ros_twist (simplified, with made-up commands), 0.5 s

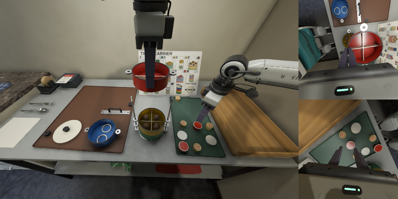R 440 -263 97, -1 0 -100, -70 71 0, 47. L 404 -3 324, 1 0 -100, 100 -4 1, 5. Base. Head 0 45. Camera 151 0 503, 71 0 -71, 0 -100 0

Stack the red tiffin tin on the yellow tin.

right_twist: {linear: {x: 0.000, y: 0.000, z: 0.000}, angular: {x: 0.00, y: 0.00, z: 0.00}}
right_gripper: {position: 0.047}
left_twist: {linear: {x: -0.081, y: -0.010, z: -0.106}, angular: {x: 0.00, y: 0.00, z: 0.02}}
left_gripper: {position: 0.000}
cmd_vel: {linear: {x: 0.000, y: 0.000}, angular: {z: 0.000}}
head: {pan: 0.00, tilt: 0.00}
